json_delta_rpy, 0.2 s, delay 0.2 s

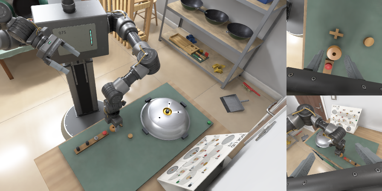R 399 -66 1321, 46 69 -56, 85 -53 4, 110. L 519 73 906, 0 0 -100, 96 28 0, 57. Base. Camera 1082 -99 1904, -55 33 -77, 40 91 10

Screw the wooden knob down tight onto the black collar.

{"left": {"position": {"x": -0.3, "y": 0.0, "z": -8.4}}}
